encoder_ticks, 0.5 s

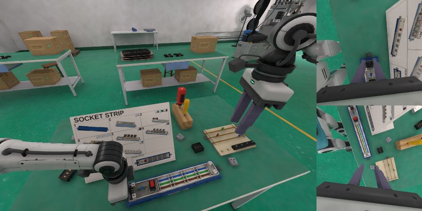R joints 133 74 -112 120 -70 102 -20, 350 -341 1103, 0 0 -100, 90 -43 0, 42. L joints 84 24 -108 116 76 -74 6, 333 62 849, 0 0 -100, 100 1 0, 29. Torso joints 406. Base. Camera 154 -21 1388, 77 -19 -61, -24 -97 0
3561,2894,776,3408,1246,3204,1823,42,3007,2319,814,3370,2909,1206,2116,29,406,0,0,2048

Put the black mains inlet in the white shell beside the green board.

3561,2894,776,3408,1246,3204,1823,42,3000,2318,809,3365,2900,1212,2115,0,406,0,0,2048
